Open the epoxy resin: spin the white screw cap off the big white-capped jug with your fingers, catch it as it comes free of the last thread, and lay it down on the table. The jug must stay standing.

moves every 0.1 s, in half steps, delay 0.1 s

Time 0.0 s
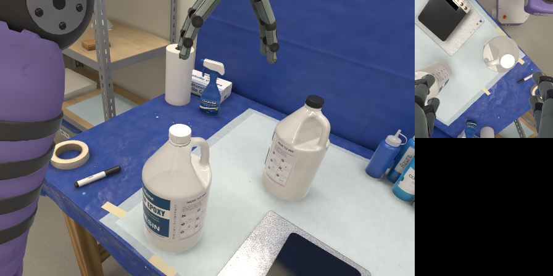C536 R512540369500600500401500484126t518426647i518574647m482574647r482426647e466512309

hold
R499500499500514500500t500506500i500494500m500494500r500506500
R496502499500536500500t500512500i500489500m500489500r500511500
R493506499500564500500t500511500i500489500m500489500r500511500
R490508499500588500500t500509499i500489499m500489499r500511499
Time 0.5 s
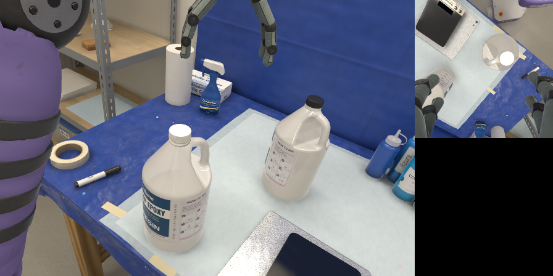C536 R511541369500600500401500512111t518437647i518564647m482564647r482436647e465511308

R489510497500602500500t500506500i500489500m500489500r500511500
R484514496500606500500t500505500i500489500m500489500r500511500
R482518496500606500500t500506500i500488500m500488500r500512500
R479518496500604500500t500507500i500496500m500496500r500504500
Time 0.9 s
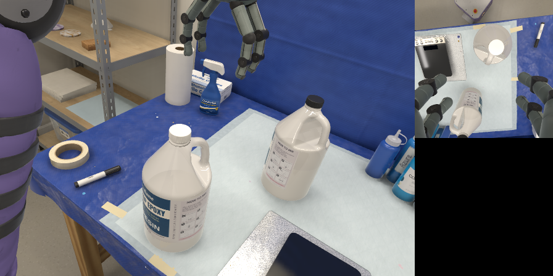C536 R507545368500600500447500585088t518445647i518549647m482549647r482451647e461509306

R477522494500606500500t500508500i500496500m500496500r500504500
R476526493500606500500t500508500i500497500m500497500r500503500
R475530494501606499500t500500501i500492500m500492500r500508500
R475532494501606499500t500512500i500474497m500474497r500526497
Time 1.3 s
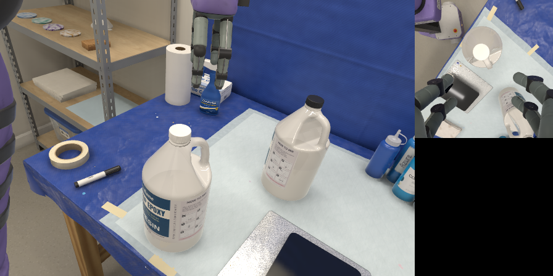C536 R502550367500600500514500599077t518452647i518546647m482546647r482454647e455507302

R477534494500606500500t500502500i500499500m500499500r500501500
R479534496501606501500t500509499i500493499m500493499r500507499
R480536494501606501500t500497500i500513501m500513501r500487501
R483536494500606500500
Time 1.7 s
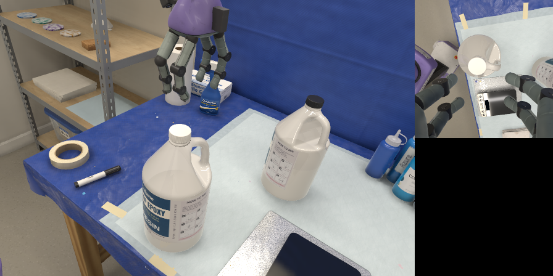C536 R497558366500600500582500558062t518459647i518537646m482537646r482463646e451506298

R486534497500604500500t500496500
R490530499500604500500
R492526497500606500500
R496524499500606500500
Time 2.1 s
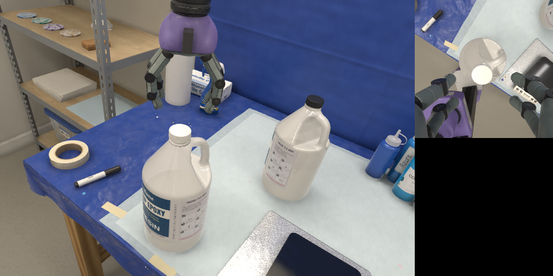C536 R495566366500600500596500471074t518455647i518545647m482545647r482455647e450506296

R497522500500606500500
R499518499500606500500
R499512499500592500500
R500508500501570499500
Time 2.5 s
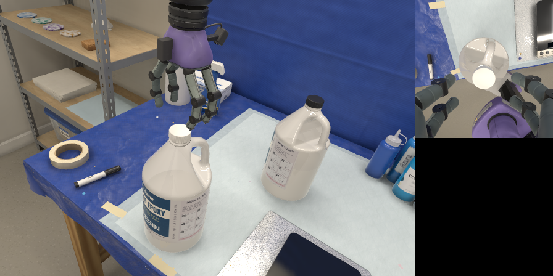C536 R494569366500600500558500418074t518455647i518545647m482545647r482455647e450506296

R500506500501542499500
R500502500500518500500
hold
hold
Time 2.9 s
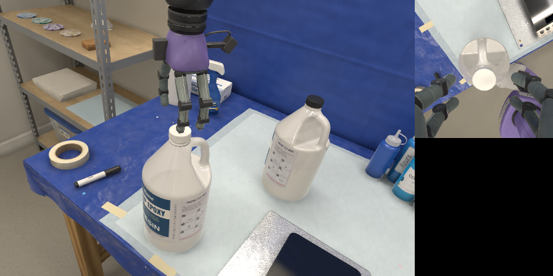C536 R495570366500600500540500409074t518455647i518545647m482545647r482455647e450506296

R499502499
R499512499t500506500i500494500m500494500r500506500
R499526499t500512500i500489500m500489500r500511500
R500538500t500512500i500488500m500488500r500512500
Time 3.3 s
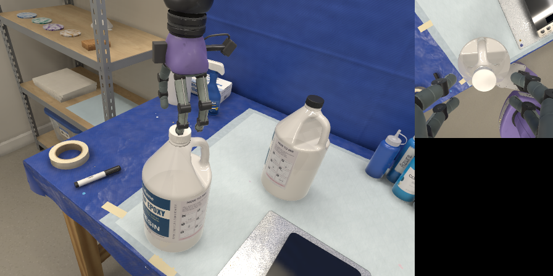C536 R494573366500600500541500409064t518460647i518540647m482540647r482460647e449506296

R500542500t500512500i500488500m500488500r500512500
R500534500t500512500i500488500m500488500r500512500
R500522500t500513500i500488500m500488500r500512500
R500510500t500513500i500487500m500487500r500513500
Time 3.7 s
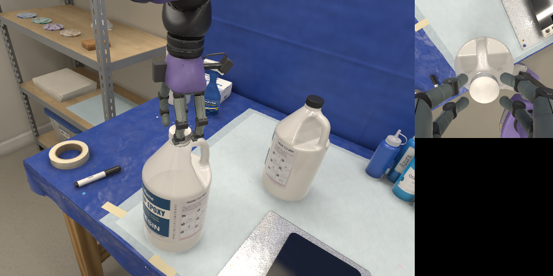C536 R494581366500600500541500409031t518478647i518524647m482524647r482476647e450506296

Rt500506500i500489500m500489500r500511500
Rt500501500i500498500m500498500r500506500
Rt500508497i500490496m500490496r500509496
R500502500t500521491i500473488m500474488r500526488
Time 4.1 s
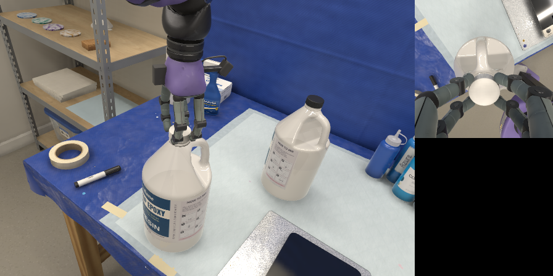C536 R494581366500600500541500409025t518480647i518522647m482521647r482480648e450506296

Rt500525489i500467484m500467484r500531484
Rt500523489i500467484m500467484r500531484
Rt499525487i500464480m500464481r500535481
Rt499528485i500460477m500461477r500538478
Rt499530483i500457473m500458474r500541474
R500496500
hold
Ri500458474
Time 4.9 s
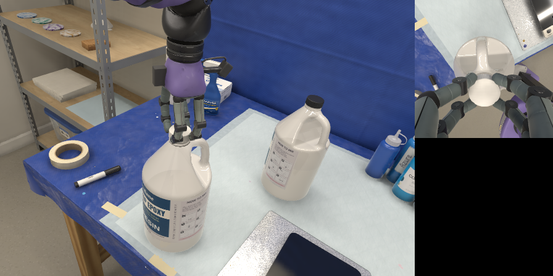C536 R494581366500600500541500409019t520484646i518519646m482518646r482483646e450506297

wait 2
R501508499
R501520499500500500500
R501526499500494500500
R501532499500484500500
R501532501499464501500
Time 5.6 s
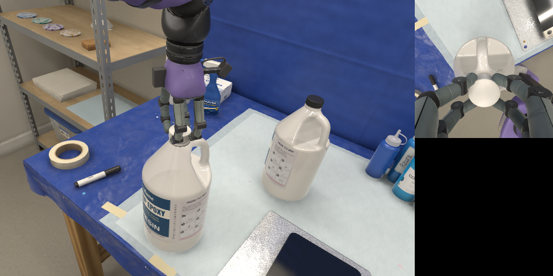C536 R494581365501600501545500411018t520485645i518519646m482517645r482483645e450506296

R501530501499442501500
R503530503499420501500
R503530503499402501500
R503530503499392501500
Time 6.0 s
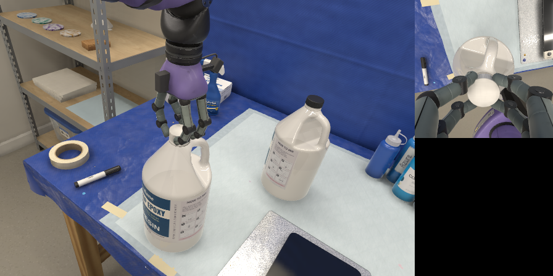C536 R494582365501600500586499449018t522485645i518519645m482516644r482483645e450506296

R501528501499388501500
R501528501499388501500
R500524503499388501500
R500522503497388503500
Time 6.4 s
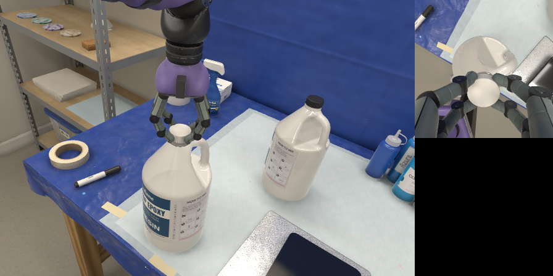C536 R495581365501600501596499529018t522485645i518519645m482516644r482483645e450506296

R500520503497388503500
R500518503499388501500
R499516501497390500500
R499514501497390500500
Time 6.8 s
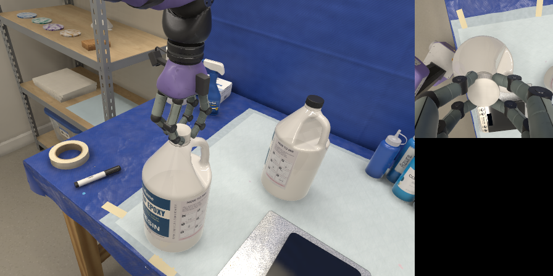C536 R495581365501600501551499586018t522485645i518519645m482516644r482483645e450506296

R500512500497388500500
R500510500497388500500
R500506500497388500500
R500504500497390500500
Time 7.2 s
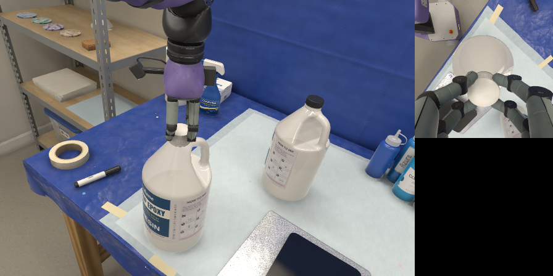C536 R495581366500600501461499592018t522485645i518519645m482516645r482483645e450506296

R500504500499390499500
R500502500499388499500
R500502500499388499500
R501502499499390499500
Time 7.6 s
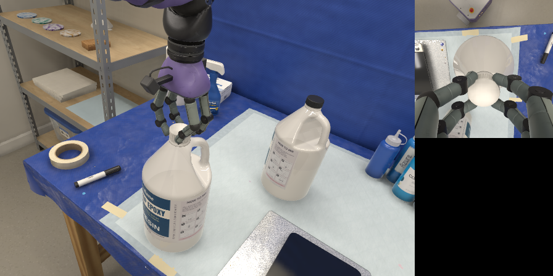C536 R495581366500600500409500542018t522485645i518519645m482516645r482483645e451506296

R501502499499390499500
R501502499500390500500
R501502499500394500500
R501502499500410497500
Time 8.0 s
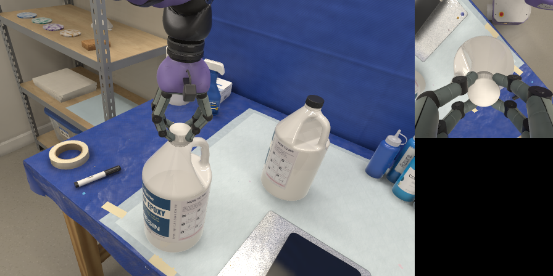C536 R494581366499600500408499462018t522485645i518519646m482516645r482484645e451506296

R501502499501432499500
R501502499500462500500
hold
R503504500501498499500
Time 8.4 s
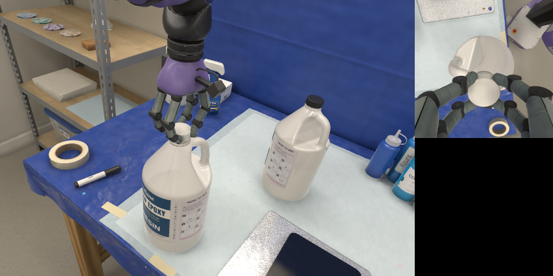C536 R494581366500600499432499427018t522485645i518519646m482516645r482484645e451506296

hold
hold
R501502499t497522489i500466483m500468483r500532483
Rt499508497i500487496m500488496r500512496
R501500499t500499500i500500501m500501500r500499500
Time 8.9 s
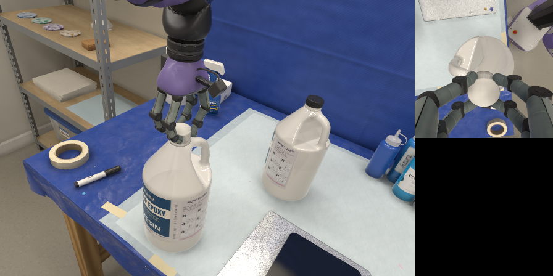C536 R494581366500600500432500427019t522484645i518519646m482517645r482483645e451506296

R501500499t500499500i500501500m500501500r500499500
R501500499t500499500i500501500m500502500r500499500
R501500499500506500500t500499500i500501500m500502500r500499500
R501498499500528500500t499494500i500505500m500506500r500495500
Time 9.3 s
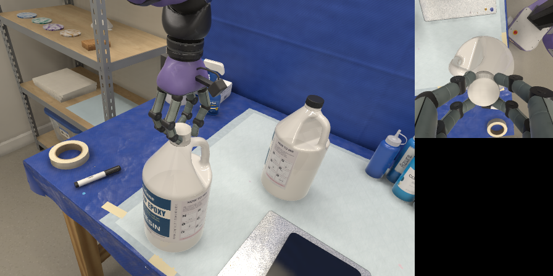C536 R494580366500600500432500427024t522482646i518522646m482519645r482481646e451506296

R501496499500556500500t498489500i500510500m500511501r500490500
R501496499500586500500t497488500i500510500m500512501r500488500
R500498500500606500500t498494501i500504500m500506501r500493500
R500498500500614500500r500498500
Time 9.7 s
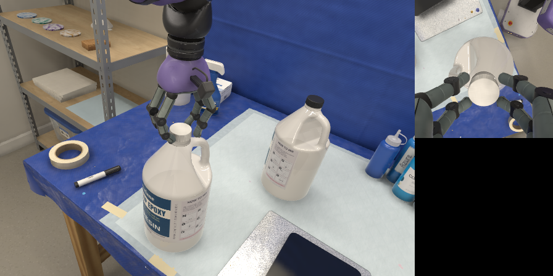C536 R495580365500600500405500469044t520471646i518530646m482529646r482471646e451506296

R500498500501618499500m500499500
R500498500501618499500t499501500
R500498500501616501500
R500500500501618501500
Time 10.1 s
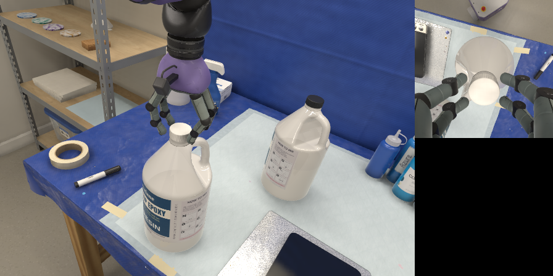C536 R494579366500600500416500554043t519471647i518530646m482530647r482470646e450506296

R500500500500618500500
R500500500500616500500
R500500500500618500500
R501500499500618500500
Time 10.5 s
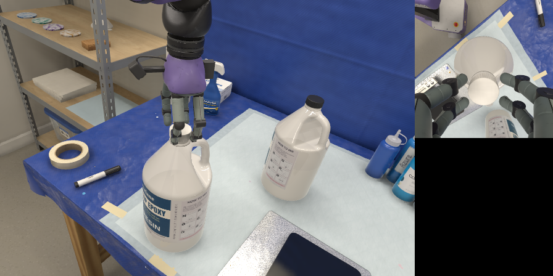C536 R495579366500600500490500600043t518471647i518530646m482529647r482470646e450506296

R500500500500616500500
R500500500500618500500
R500500500500616500500
R499498499500602500500
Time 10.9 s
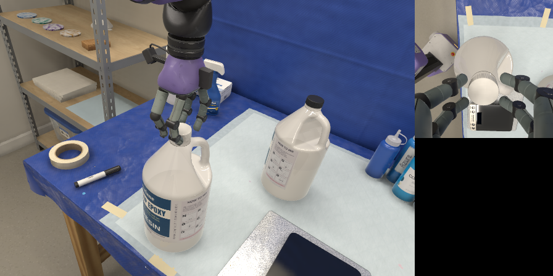C536 R495580366500600499572500570043t518471647i518530646m482529647r482470646e450506297

R499498496501582499500
R501500499501548499500
R501500501500516500500
hold
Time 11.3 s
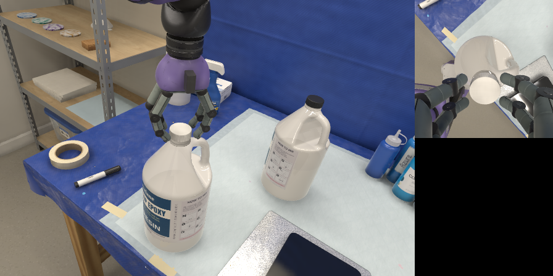C536 R494580365501600500596500527043t518471647i518530646m482529647r482470646e450506296

R500500500500500500500
hold
R500500500t500503500i500498500m500497500r500502500
R500500500500496500500t500508500i500492500m500492500r500508500
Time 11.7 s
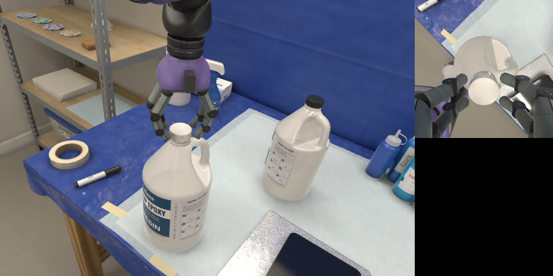C536 R495580366500600500596500526043t518471647i518530646m482529647r482470646e450506296

R500502500500494500500t500503499i500496499m500496499r500504499
Rt500513496i500481495m500481494r500519495
Rt500503500i500498500m500497500r500502500
Ri500498501m500501501r500497501
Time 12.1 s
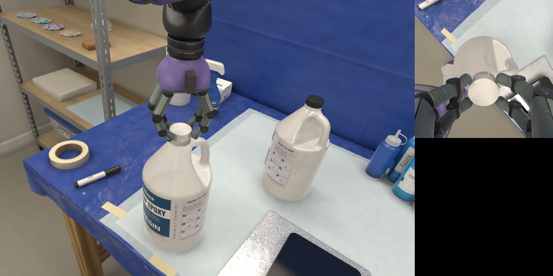C536 R495580366500600500596500529025t518479645i518520645m482520645r482479645e450506297

R499498499500496500500t500507498i500489497m500487496r500513496
R500500500500472500500t500519491i500471487m500470486r500530486
R500500500500444500500t500520491i500470486m500469485r500530486
R500496500500416500500t500518492i500473487m500472487r500527488
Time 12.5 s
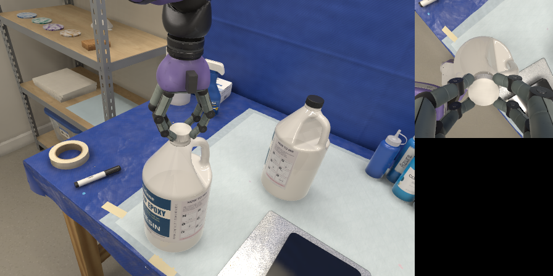C536 R495580366500600500587500549020t519482645i518518645m482518645r482481645e450506296

R499494499500396500500i500475488
R499494499500386500500t499517492i500473487m500472486r500528487
R499494499500382500500t499520491i500470484m500469484r500531485
R499494499499382501500t499522490i500467482m500466482r500534483
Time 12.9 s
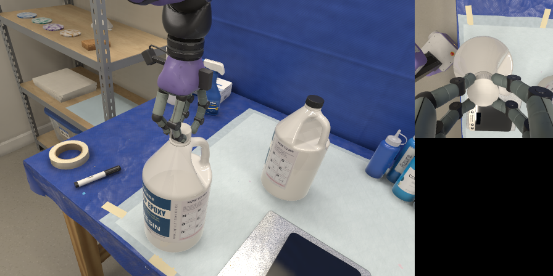C536 R495580366501600500533500594020t520482645i518518645m482518645r482481645e450506296

R500494497499384501500t498523489i500466481m500465481r500535482
R500494497500384500500t498521489m500466481r500534482
R500494497500382500500t498520490i500468483m500468483r500533484
R501494499500382500500i501469484r501531485
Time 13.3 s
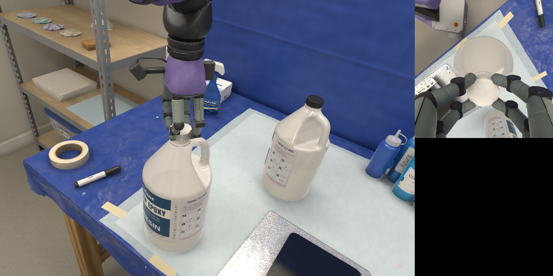C536 R495580366500600500447500585019t520483645i518518645m482518645r482481645e450506296

R501492499500384500500t498519491m501469484
R501492499499384499500i501470484
R501492499499384499500i501470484m501470484r501530485
R501490499500384500500i501470485m501470485r501530486
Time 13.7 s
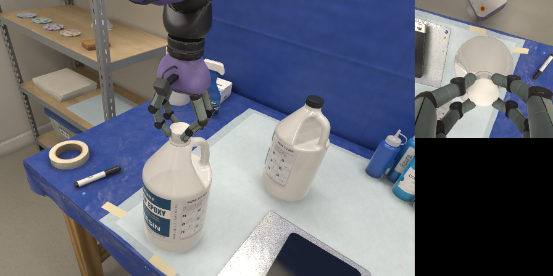C536 R494580366500600500401500513019t520483645i518518645m482518645r482481645e450506296

R501488499500384500500
R500492500499396499500
R499496501499416499500t498518491i501471485m501471485r501529486
R500498500500452500500
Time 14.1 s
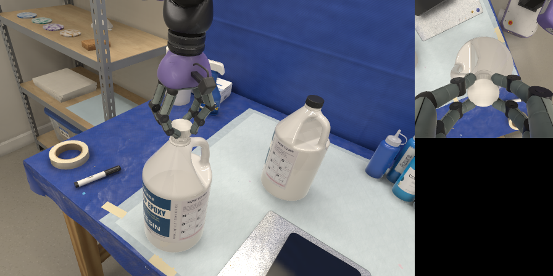C536 R495578366500600500423500437019t520483645i518518645m482518645r482481645e450506296

hold
Rt499516493i501474488m501474488r501526489
Rt499511495i501480491m501479491r501520492
Ri501480491m501479491r501520492
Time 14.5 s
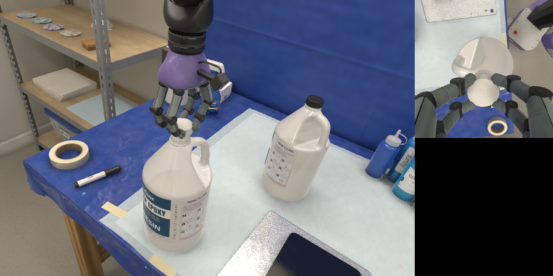C536 R495578365500600500432500427019t520483645i518518645m482518645r482481645e450506296

R497500500t498512495i501480491m501479491r501520492
R497492500t498514494i501478490m501477490r501523491
R499478501t498515494i501477490m501476489r502524490
R490466507500502500500i502477489m502476489r502525490
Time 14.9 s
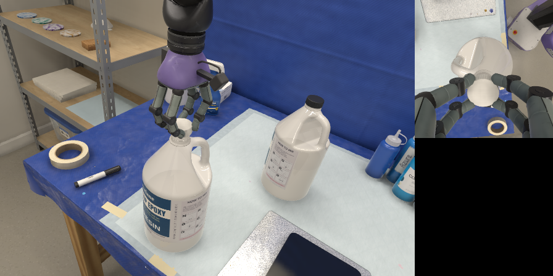C536 R494576366500600500432500427020t519482645i518517645m482518645r482480645e450506295

R472458517500506500500i502477489m502476489r502525490
R451466533500514500500i502477490m502476489r502524490
R429484548500524500500i502477490m502476489r502524490
R420504555500532500500i502477490m502476489r502524490
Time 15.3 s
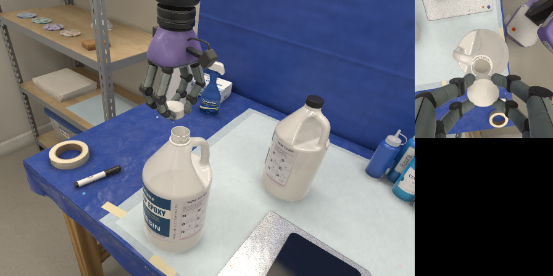C536 R486569371500600500426500433020t519482645i518517645m482518645r482480645e449506297

R415516557500536500500t499516493i502476488m502474488r502526489
R418530554500540503500t499519491i502472486m502471485r502529486
R425546550501544501500t499522489i502469483m502468482r502533483
R435566543500546500500t499523489i502467482m502466481r502534482
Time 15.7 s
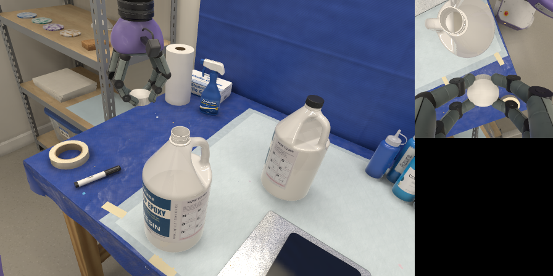C536 R468574383500600500410500456020t519482645i518517644m482517645r482481645e448507304

R449580534500548500500i502467481m502466481r502534482
R465592524501546501500i502466481m502466481r502535482
R479598513501542501500t498522489i502467481m502466481r502535482
R490600507501538501500i502467481m502467481r502534482
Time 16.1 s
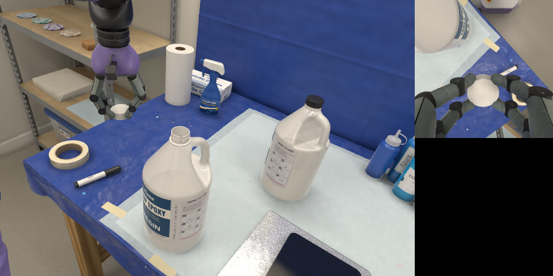C536 R458593390500600499401500490019t520483644i518517644m482517645r482481645e447509312

R497602503500534500500t498521490i502467482m502467482r502534483
R500604500501526499500i502467482m502467482r502533483
R501604499501516499500i502468482m502467482r502533483
R500602497501510501500i502468482m502467482r502533483
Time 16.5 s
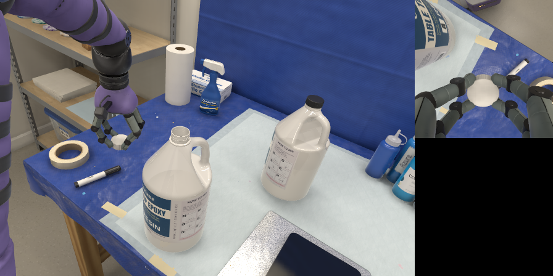C536 R457616391500600500401500513019t520482644i518517644m482517645r482481645e448513321

R499602496i502468482m502467482r502533483
R501600499i502468482m502467482r502533483
R501598501i502468482m502467482r502533483
R501582501i502468482m502467482r502533483
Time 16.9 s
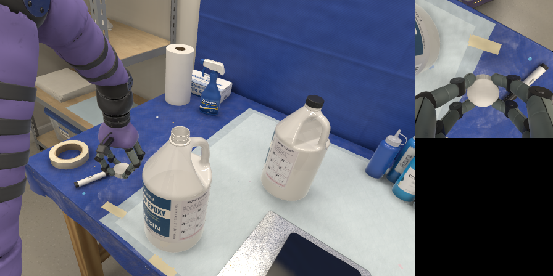C536 R457641390500600500401500516019t520483644i518517644m482517645r482481645e450520332

R501562499i502468482m502467482r502533483
R500542500i502468482m502467482r502533483
R500526500t498515493i503475488m503474487r503526489
R500516500t498513495i503478490m503477490r503522491
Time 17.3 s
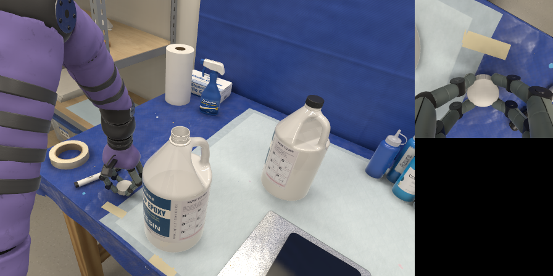C536 R457651391500600500401500516019t520482644i518517644m482517645r482481645e451524339

R500512500i503478490m503477490r503523491
R499510499t498515494i503477489m503476489r503524490
Ri503477489m503476489r503524490
Rt498515494i503477490m503477489r503524490
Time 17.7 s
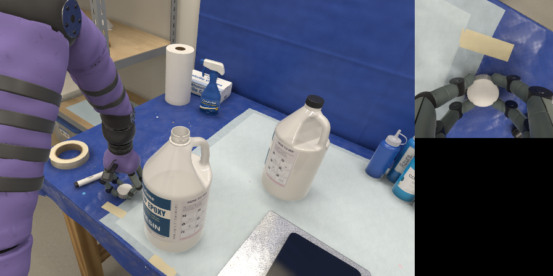C536 R457654391500600500401500516020t519482645i518517644m482517645r482480645e451525340

Ri503478490m503477489r503524490
Ri503478490m503477489r503523491
Rt499508497i502488495m502488495r502512496
R500498500t501500500i500499500m500499500r500501500
Rt500499500i500501500m500501500r500499500
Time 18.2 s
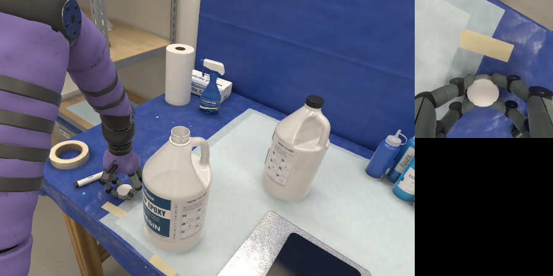C536 R457654391500600500401500516023t520480645i518519645m482519645r482479646e451525340

R500498500t500499500i500501500m500501500r500499500
Rt499498500i500501500m500501500r500499500
R501498499t499498500i500502500m500502500r500498500
R501492499t499491500i500510500m500510500r500491500
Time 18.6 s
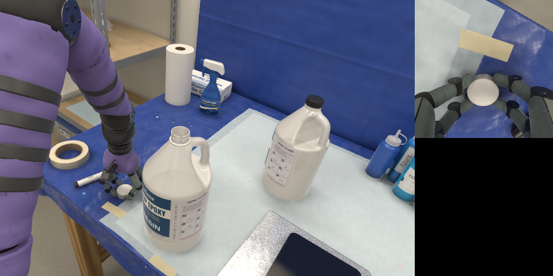C536 R457654391500600500401500516027t519477645i518521645m482521645r482477646e451525340

R500480497t499489501i500513502m500513501r500490501
R499460499
R499438501t500497501i500505501m500505501r500497501
R499420501m500501500
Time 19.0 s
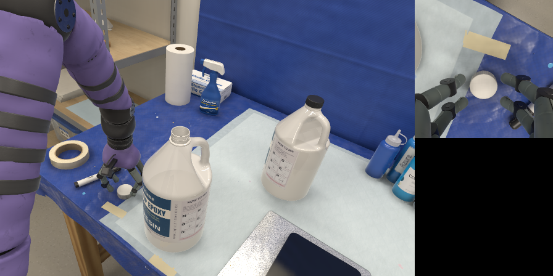C536 R457643390500600500401500516048t518468647i518532647m482532646r482468647e450521335

R499410499i500499500m500499500
R500418500
R500440500
R500464500
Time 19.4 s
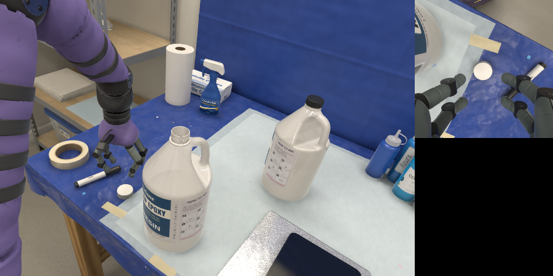C536 R457627391500600500401500516047t518469647i518531647m482531646r482468647e449515325

R500486500
hold
R503500500
hold
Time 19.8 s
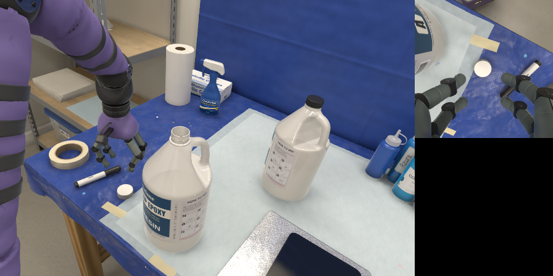C536 R457626391500600500401500516047t518469647i518531647m482531646r482468647e449515324

R500500500
hold
R500500500
hold
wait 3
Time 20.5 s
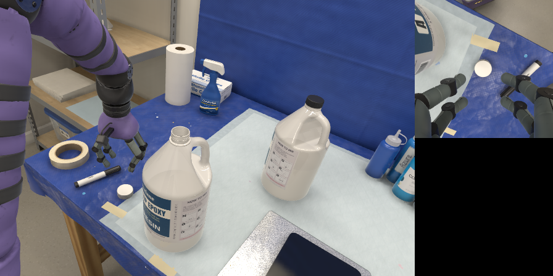C536 R457627391500600500401500516047t518469647i518531647m482531646r482468647e449515324

hold
hold
hold
hold
hold
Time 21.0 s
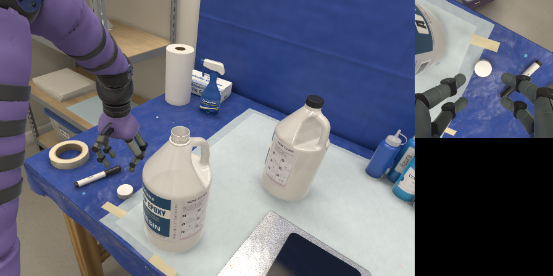C536 R457627391500600500401500516047t518469647i518531647m482531646r482468647e449515324

hold
hold
R500498497
R500500500
R501500501
hold
hold
hold
hold
hold
hold
hold
hold
hold
hold
R499500499
hold
hold
hold
hold
hold
hold
hold
hold
hold
hold
hold
hold
hold
hold
hold
hold
hold
hold
R500498500
hold
hold
hold
hold
hold
hold
hold
hold
hold
hold
hold
hold
hold
hold
hold
hold
hold
hold
hold
hold
hold
hold
hold
hold
R503500500
hold
hold
hold
hold
hold
hold
hold
hold
hold
hold
hold
hold
hold
hold
hold
R499498496
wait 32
R500498500
hold
R497500500
hold
hold
hold
hold
hold
hold
R503500500
hold
hold
hold
hold
hold
hold
hold
R501500501
hold
hold
hold
hold
hold
hold
hold
hold
hold
hold
hold
R497500500
done
